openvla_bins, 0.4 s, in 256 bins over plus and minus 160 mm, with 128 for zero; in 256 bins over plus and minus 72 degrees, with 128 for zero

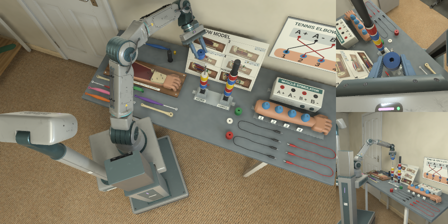R 157 -281 1148, 45 80 40, -83 54 -16, 40. Base. Camera 1324, -8 -39 -92

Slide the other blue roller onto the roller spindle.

134 136 123 128 128 128 69 128 128 128
